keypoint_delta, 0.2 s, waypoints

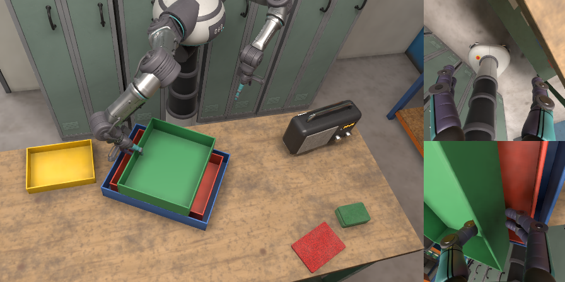R -122 973 597, 46 88 10, -84 39 37, 25, tips 0 -18 96, 8 17 97, -8 17 97. L 235 1010 920, 0 100 0, -51 0 -86, 83, tips 0 50 96, 8 -49 97, -8 -49 97. Camera 1926, 10 82 56, 99 -12 0

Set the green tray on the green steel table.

R500500500491504504509495496t500506500i500494500m500494500
